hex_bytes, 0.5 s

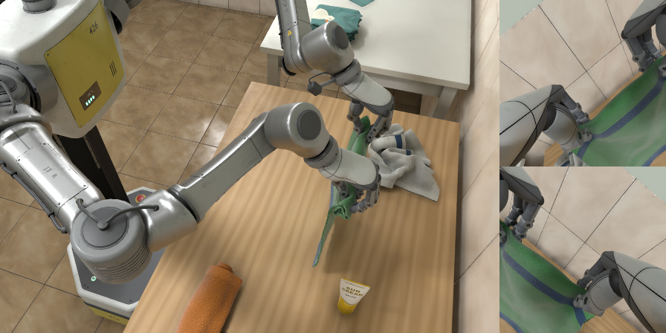R 192 700 479, 10 99 -3, 97 -10 -23, 6, tips 16 34 135, 26 56 136, 1 57 137, -12 52 132. L 251 699 649, 9 99 -4, -90 10 42, 5, tips 16 -34 134, 26 -55 136, 7 -56 138, -11 -53 132. Base. Camera 990, -2 78 63, 100 3 0

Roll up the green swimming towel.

808767982800800800FFF80080080080080080080080080080080080080B89B98A800800800FF9800800800800800800800800800800800800800800800
